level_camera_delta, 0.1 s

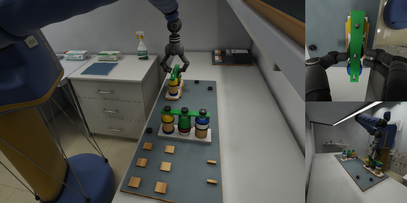R 95 461 983, -1 100 -1, -96 0 27, 37, tips 0 -30 158, 15 29 160, -15 29 160. Camera 600, -5 56 83, 100 8 0

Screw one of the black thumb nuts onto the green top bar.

R500488501t500499500i500500500m500499500
